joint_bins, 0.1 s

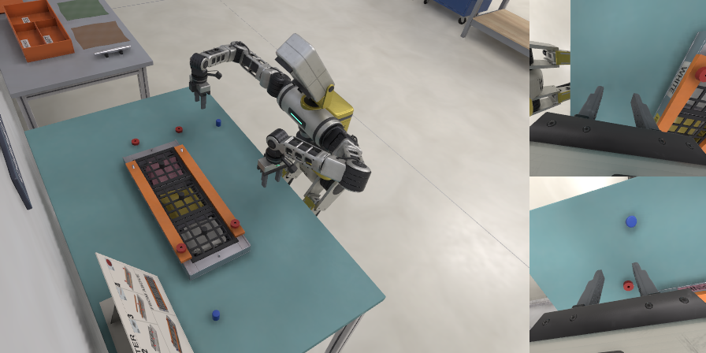R joints 99 86 -82 114 97 -105 -152, 341 -403 123, 0 0 -100, 0 100 0, 50. L joints 128 48 -110 126 -64 84 -18, 329 163 143, 0 0 -100, 100 1 0, 50. Torso joints 353. Base. Camera 992 964 1267, -42 -54 -73, -84 53 9

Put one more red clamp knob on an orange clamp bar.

128 128 128 128 128 128 128 117 128 128 128 128 128 128 128 116 128 129 128 128
